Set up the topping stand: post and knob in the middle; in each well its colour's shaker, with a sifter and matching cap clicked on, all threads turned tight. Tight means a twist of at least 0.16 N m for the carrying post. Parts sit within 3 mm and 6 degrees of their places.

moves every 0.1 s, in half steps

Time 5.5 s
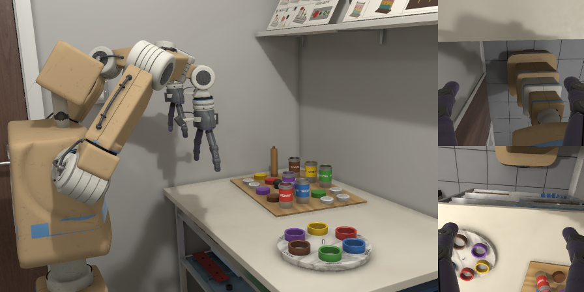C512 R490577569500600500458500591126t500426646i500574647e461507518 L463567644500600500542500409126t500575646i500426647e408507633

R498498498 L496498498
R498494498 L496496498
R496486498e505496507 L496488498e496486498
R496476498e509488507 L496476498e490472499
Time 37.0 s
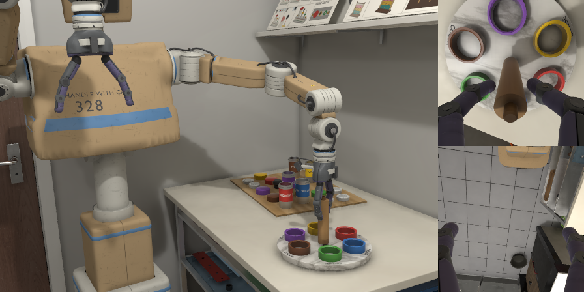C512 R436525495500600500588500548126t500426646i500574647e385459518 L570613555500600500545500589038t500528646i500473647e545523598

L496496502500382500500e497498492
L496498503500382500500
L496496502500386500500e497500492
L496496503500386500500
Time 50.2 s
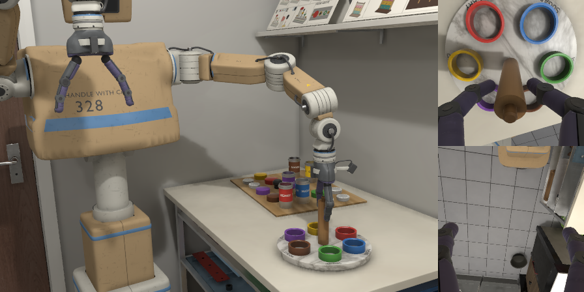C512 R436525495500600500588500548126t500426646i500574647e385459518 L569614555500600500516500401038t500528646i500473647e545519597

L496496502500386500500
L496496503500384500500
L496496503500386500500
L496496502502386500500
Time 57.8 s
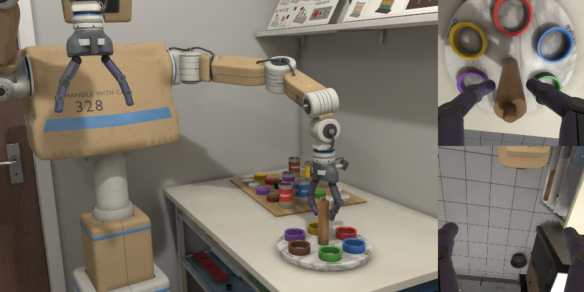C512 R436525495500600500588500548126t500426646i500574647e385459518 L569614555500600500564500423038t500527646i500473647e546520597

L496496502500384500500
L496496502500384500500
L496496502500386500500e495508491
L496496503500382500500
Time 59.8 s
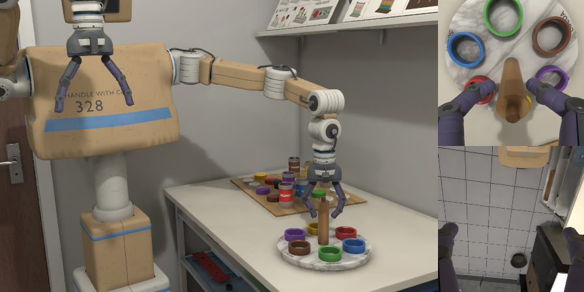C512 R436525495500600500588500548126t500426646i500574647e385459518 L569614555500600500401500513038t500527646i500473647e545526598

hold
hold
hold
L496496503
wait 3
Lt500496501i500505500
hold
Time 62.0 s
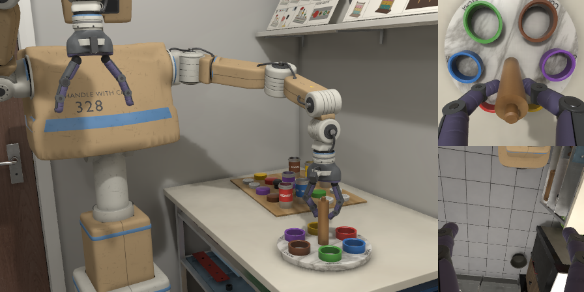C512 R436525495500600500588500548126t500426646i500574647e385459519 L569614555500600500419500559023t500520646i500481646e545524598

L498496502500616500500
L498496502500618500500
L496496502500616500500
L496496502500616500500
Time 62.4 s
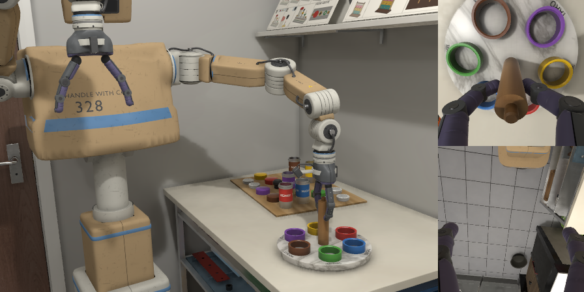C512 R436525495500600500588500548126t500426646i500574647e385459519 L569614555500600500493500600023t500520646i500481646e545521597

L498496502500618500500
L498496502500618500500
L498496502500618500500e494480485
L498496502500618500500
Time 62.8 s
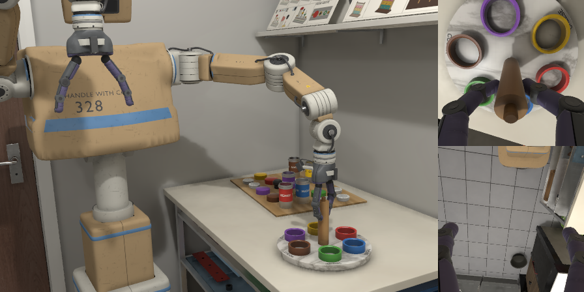C512 R436525495500600500588500548126t500426646i500574647e385459519 L569614555499600500564500577023t500520645i500481646e545518596

L498496502500618500500
L498496502498604500500e497500496
L498496502498582500500
L498496502500552498500
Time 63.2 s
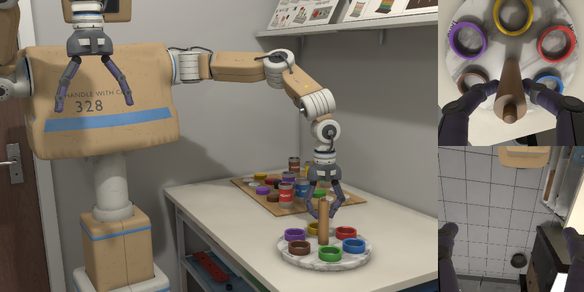C512 R436525495500600500588500548126t500426646i500574647e385459518 L569615555499600500600501499022t500519645i500480646e545516595

L496496502500524498500
hold
hold
L498496502500526500500e497512496
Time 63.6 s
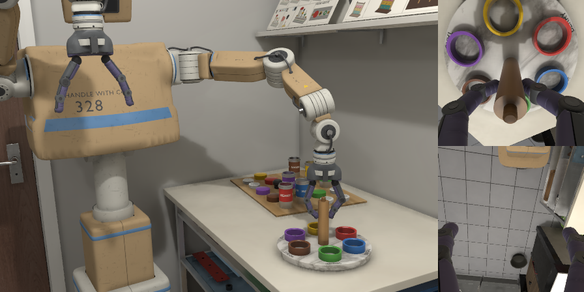C512 R436525495500600500588500548126t500426646i500574647e385459518 L569615555500600500599501488023t500519645i500480646e545515595

L498496502500554500500
L496496502500562500500
L496496502500558498500e497504496
L498496502500556498500
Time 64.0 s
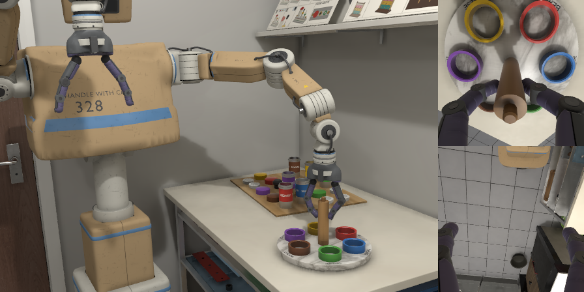C512 R436525495500600500588500548126t500426646i500574647e385459519 L569615555500600500586500448023t500519645i500480646e545516596

L498496502500558500500e495504493
L498496502500560500500
L498496502500558500500e495504495
L498496502500558500500
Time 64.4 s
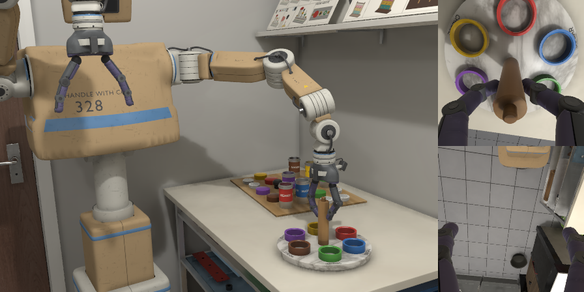C512 R436525495500600500588500548126t500426646i500574647e385459518 L569615555500600501556501417023t500519645i500480646e545516595

L498496502500558500500
L498496502500558500500e497506496
Re506502501 L498496502500558500500
L498496502500558500500e497504496
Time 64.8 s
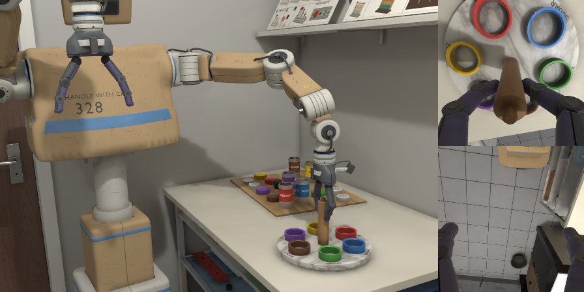C512 R436525495500600500588500548126t500426646i500574647e385459519 L569615555500600501515501401023t500520645i500481646e545516595

Re504500497 L498496502498556498500
L498494504498558500500e500504500
L498496502500558500500
L498496502500558500500e495504495
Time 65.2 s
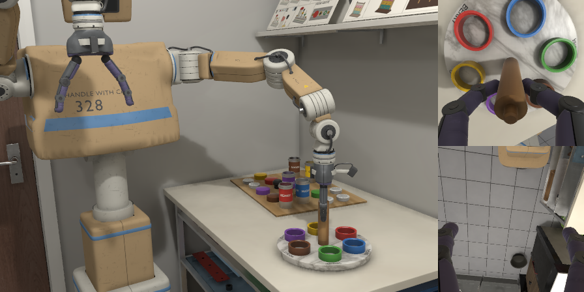C512 R436525495500600500588500548126t500426646i500574647e385459518 L569615555500600500471500404023t500520645i500481646e545516595

L498496502500558500500
L498496502500558500500e497506494
L498496502500558498500
L498496502500558498500
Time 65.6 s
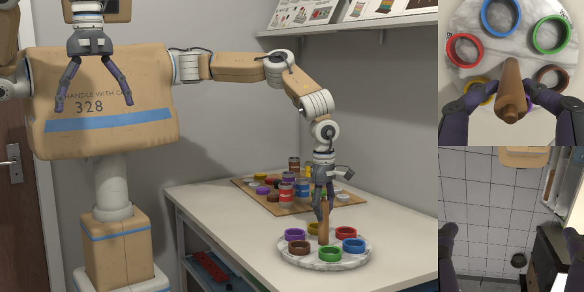C512 R436525495500600500588500548126t500426646i500574647e385459519 L569615555500600500433501426023t500520645i500481646e545516596

L498496502500554500500
L498496502500546500500
L496496502500500500500
hold
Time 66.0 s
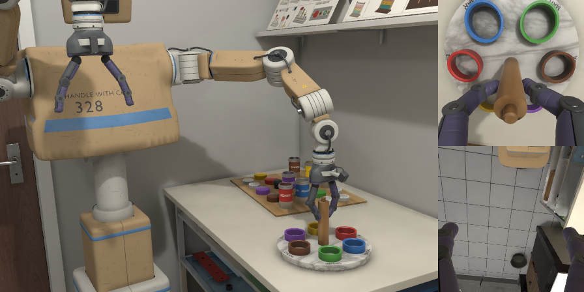C512 R436525495500600500588500548126t500426646i500574647e385459519 L569615555500600500417501444023t500520645i500480646e545515595

Lt500472486i500541475
hold
hold
L498496502500502500500
L498496502500516500500
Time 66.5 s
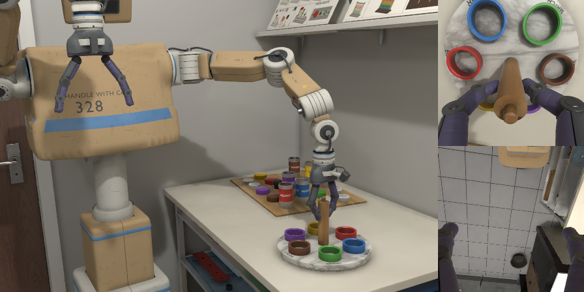C512 R436525495500600500588500548126t500426646i500574647e385459519 L569615555500600501418500442023t500520645i500481646e545515595

L496496502498530500500
L496496502498522500500
hold
L498496502500502500500
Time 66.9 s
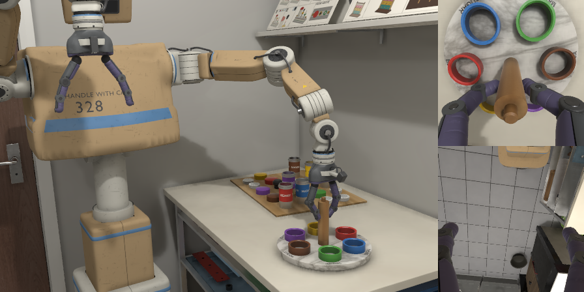C512 R436525495500600500588500548126t500426646i500574647e385459519 L569615555500600500411500454023t500520645i500481646e545514596

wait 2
Lt500478491i500533484
L496494502t500492497i500512496
Lt500501500i500499500
L496494502t500503500i500497500
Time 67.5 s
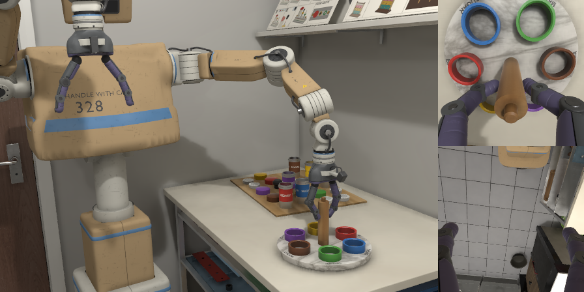C512 R436525495500600500588500548126t500426646i500574647e385459519 L569614555500600500411500454026t500522646i500479647e545514595

L496492502t500505500i500496500
L496486502t500517500i500483500
L496468502t500517500i500483500
L497454508t500512500i500487500
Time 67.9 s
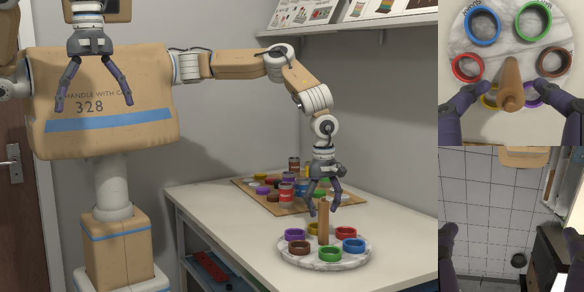C512 R436525495500600500588500548126t500426646i500574647e385459519 L569610555500600500411500455057t500538646i500465647e546512596

L494458535500498500500t500504500
L488472567500492500500
L487484591500478500500e523500593
L487490603502464500500
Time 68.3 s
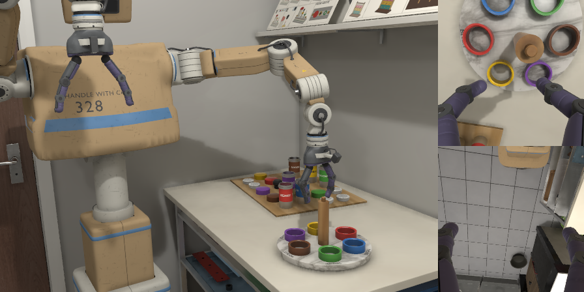C512 R436525495500600500588500548126t500426646i500574647e385459519 L568605570501600499417500444061t500539646i500462647e550508612

L487494605502458502500
L486498601500456502500
L485500605502456500500
L487498603502456500500
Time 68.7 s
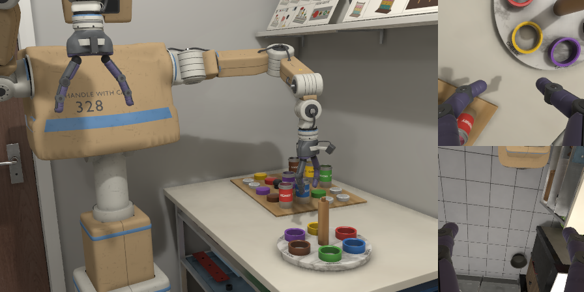C512 R436525495500600500588500548126t500426646i500574647e385459518 L566605593501600500440500420061t500539646i500462647e550511636

L487498603500456502500
L485500605500456502500
L485500605502458500500
L486500601502458500500e458516580
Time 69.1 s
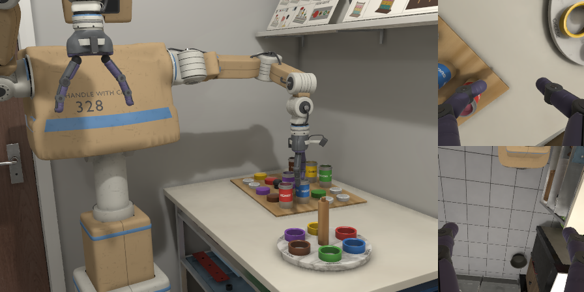C512 R436525495500600500588500548126t500426646i500574647e385459518 L563606615500600499469499405061t500539646i500462647e542517658

L488500601502458500500e457502571
L487500603502456500500e454486567
L487498603502456500500e450474560
L487496603500458498500e449472554
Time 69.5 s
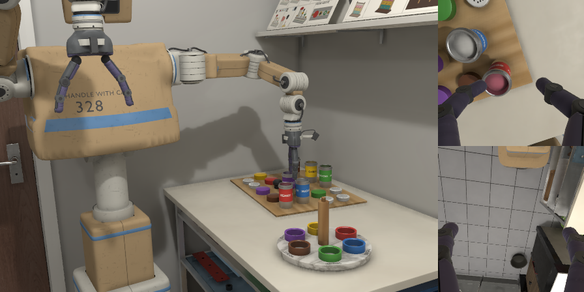C512 R436525495500600500588500548126t500426646i500574647e385459518 L561606635500600500498500400061t500539646i500462647e532515673

Re506502503 L489498605500456498500
L488500601500456500500
L487500603502458500500
L487498605502456500500
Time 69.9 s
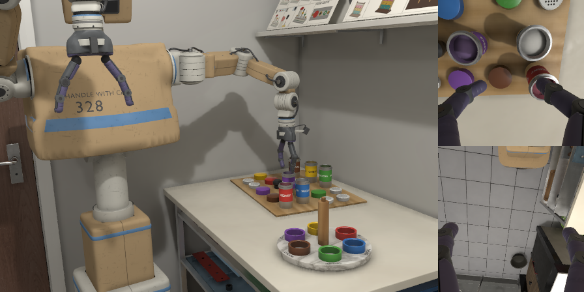C512 R436525495500600500588500548126t500426646i500574647e386459519 L559607661500600500534500406061t500539646i500462647e519512684

L485500605500456500500
L487502605500456500500
L488508601502458498500
L488518599502458498500e480514512
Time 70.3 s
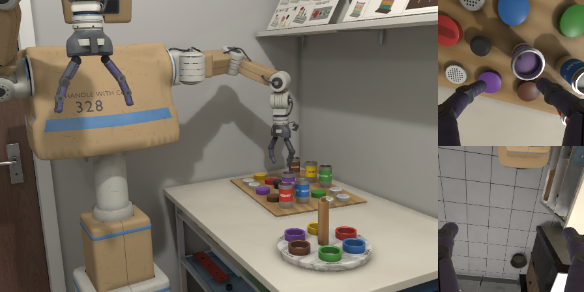C512 R436525495500600500588500548126t500426646i500574647e386459518 L557608681500600500560500420061t500539646i500462647e511511689

L489534591500458500500e494532503
L489550577500458500500
L492554551502468498500
L497548526502480498500e509544491
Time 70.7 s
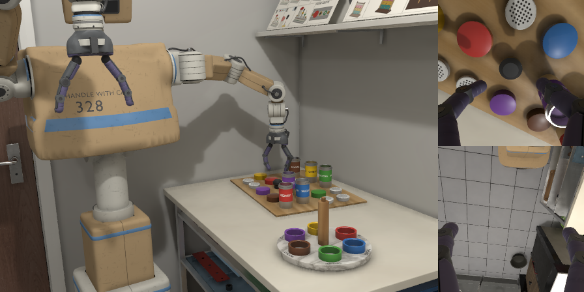C512 R436525495500600500588500548126t500426646i500574647e386460519 L556620698500600500582500443061t500539646i500462647e511519689

L497528508502490498500e505530495
Le502512498
hold
hold
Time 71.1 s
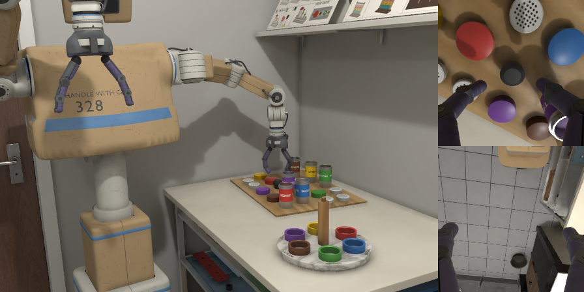C512 R436525495500600500588500548126t500426646i500574647e385459518 L555622699500600500584500445061t500539646i500462647e511522688

hold
hold
L498498498
L498498498
hold
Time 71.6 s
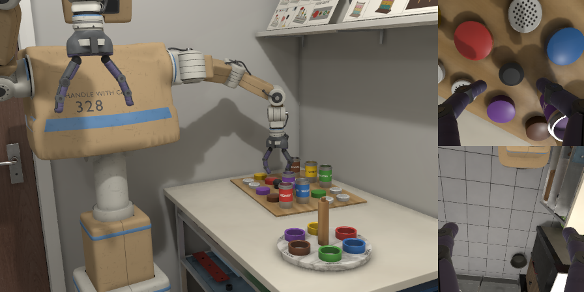C512 R436525495500600500588500548126t500426646i500574647e386459518 L556623698500600500583500445061t500539646i500462647e511522688

L498496500
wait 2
L498514500t500495500i500505500
L498530498
L498536498t500495500i500505500
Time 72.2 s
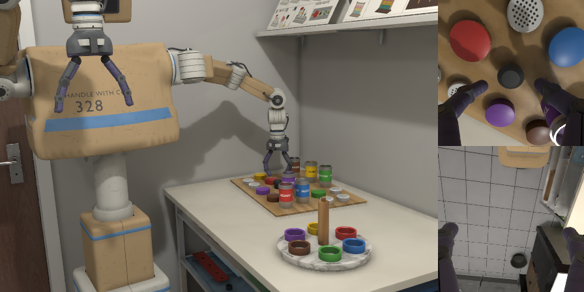C512 R436525495500600500588500548126t500426646i500574647e386459518 L556626698500600500583500445055t500536646i500464647e512525687

L498534500t500495500i500505500
L498526500t500495500i500505500
L496516500t500495500i500505500
L496508502t500495500i500505500
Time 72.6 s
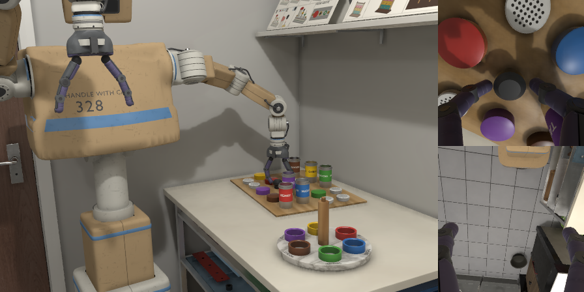C512 R436525495500600500588500548126t500426646i500574647e385459518 L556633698500600500583500445044t500530646i500470647e514529685

Lt500495500i500505500
Lt500495500i500505500
Lt500498500i500501500
Lt500489497i500517495
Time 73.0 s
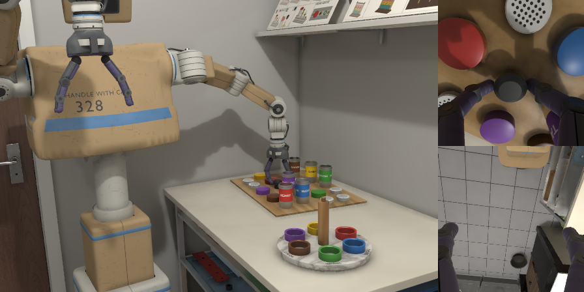C512 R436525495500600500588500548126t500426646i500574647e385459518 L556633698500600500583500445037t500526646i500473647e514529685

Lt500478491i500532486
Lt500470486i500543477
Li500542479
L496484500t500471487i500542478
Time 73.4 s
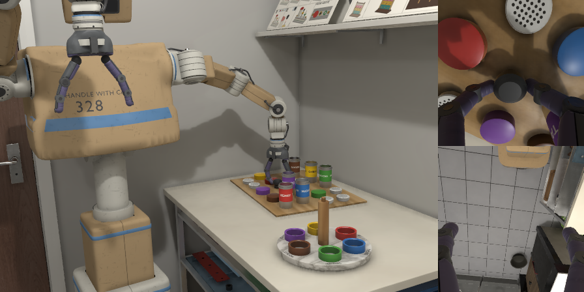C512 R436525495500600500588500548126t500426646i500574647e386459518 L556633698500600500583500445033t500524645i500475646e514529685

L496464500500502500500
L491442491500508500500e484468518
L481420477498514500500
L467416460498520500500
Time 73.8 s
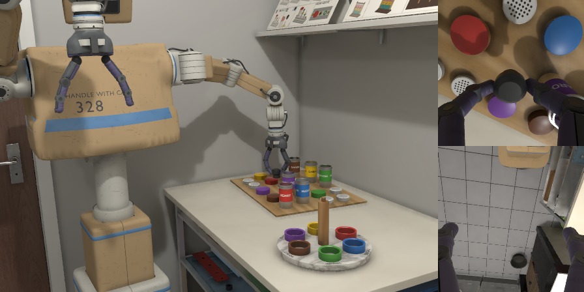C512 R436525495500600500588500548126t500426646i500574647e386460519 L554619695501600501579500439033t500524645i500475646e509521689

L451434438500522502500
L445456419500522502500
L451472407498522500500
L466480401498522500500e507484495
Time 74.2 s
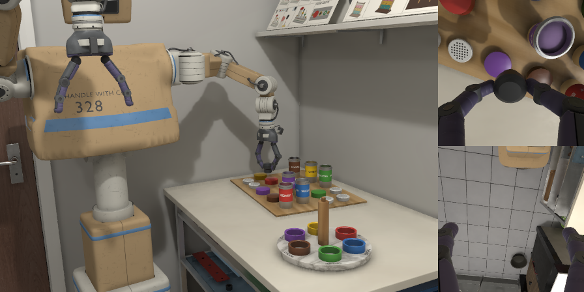C512 R435525495500600500588500548126t500426646i500574647e386460519 L544611677501600501568500426033t500524645i500475646e500513693

L482482397498520502500e536484486
L497482393498520502500e553494480
L507480392498522502500e566502470
L515478393498522502500e580496457
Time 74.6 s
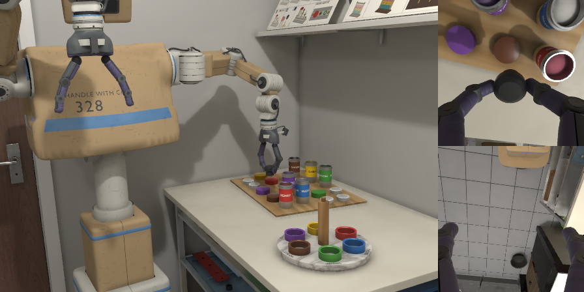C512 R436525495500600500588500548126t500426646i500574647e386459518 L544607654501600501555500416033t500524645i500475646e511512689

L519480397500520502500e587488446
L523480396500522500500
L525478394498522500500e581496429
L525478396498522500500
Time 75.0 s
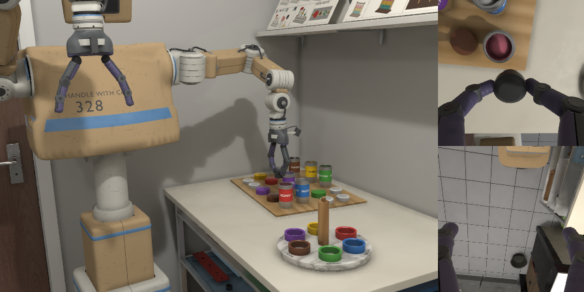C512 R436525495500600500588500548126t500426646i500574647e385459518 L550603631500600501541500409033t500524645i500475646e529510676

L523480396498522500500
L525480396498520500500
L524480400500520500500
L523480398500522500500
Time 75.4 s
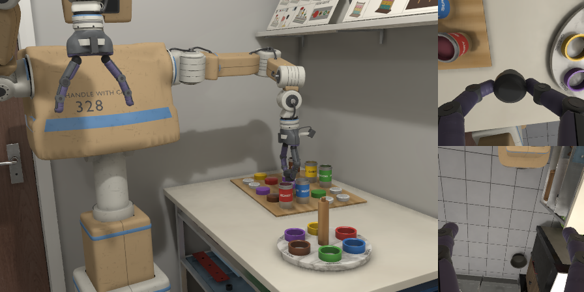C512 R436525495500600500588500548126t500426646i500574647e385459518 L556600608500600500525500403033t500524645i500475646e542513658

L522480400500522500500
Re505502505 L522480402500520500500e534502403
L525478398498520498500e528490399
Re506500503 L526476400498520498500e519478396
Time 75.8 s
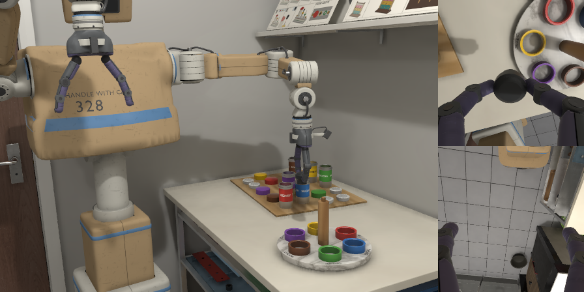C512 R436525495500600500588500548126t500426646i500574647e385459518 L561596585499600500510500401033t500524645i500475646e550514637

L522482400500522498500e509470392
L525482398500522498500e500464385
L525482398498522498500e488464382
L521488408498518498500e480476387
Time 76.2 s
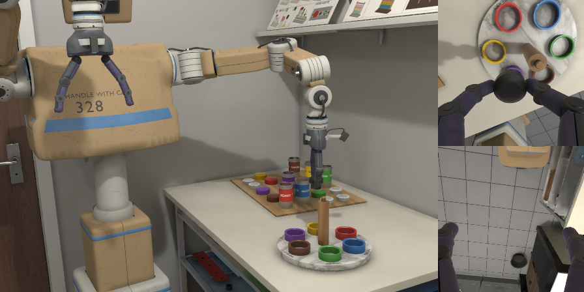C512 R436525495500600500588500548126t500426646i500574647e385459519 L567593563499600500493500400033t500524645i500475646e550506613

L517500429498512498500e479494411
L510508455498508498500
L502504482
hold
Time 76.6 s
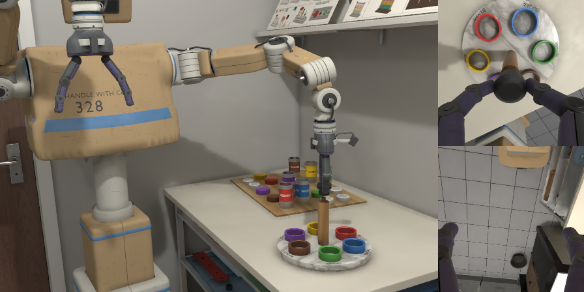C512 R436525495500600500588500548126t500426646i500574647e385459519 L570594554500600500489500401033t500524645i500475646e546505600

hold
hold
hold
L496498502
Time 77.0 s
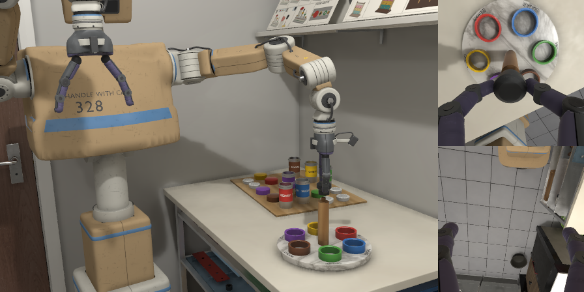C512 R436525495500600500588500548126t500426646i500574647e385459519 L569594554500600500489500401033t500524645i500475646e547505600

L496498503
hold
L496496503
hold
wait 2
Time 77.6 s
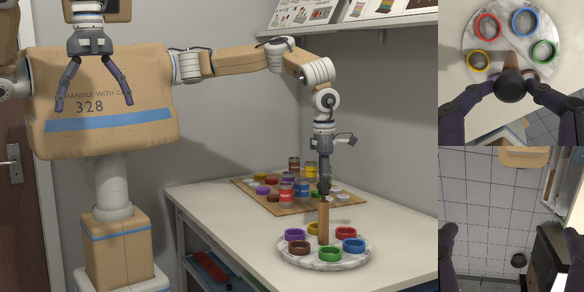C512 R436525495500600500588500548126t500426646i500574647e385459519 L569594555500600500489500401033t500524645i500475646e547506601

L496506502
L496516502
L496520502
L496520502
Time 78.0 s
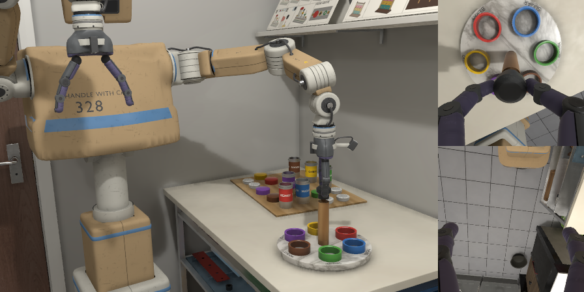C512 R436525495500600500588500548126t500426646i500574647e385459519 L569598555500600500489500401033t500524645i500475646e547507600

L496520502
L496516502
L496518503
L496520503
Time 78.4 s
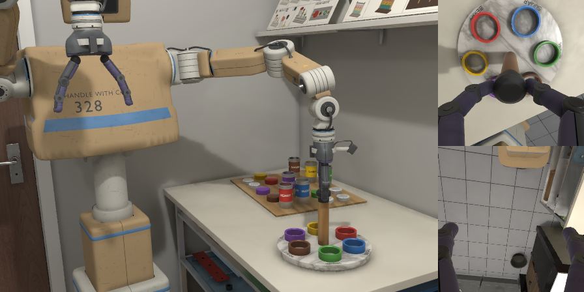C512 R435525495500600500588500548126t500426646i500574647e385459519 L569600554501600499489500401033t500523645i500474645e546509599

hold
hold
hold
L497508506t500484495i500526492
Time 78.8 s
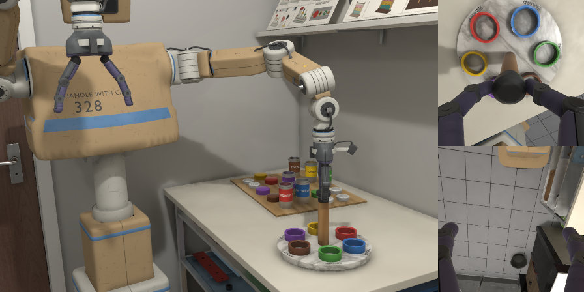C512 R435525495500600500588500548126t500426646i500574647e386459519 L569600554501600499489499401033t500523644i500474645e546509599

L497500506t500499500i500503500
L498500504t500502500i500498500
L496500503t500503500i500496500
L496496503t500510500i500491500
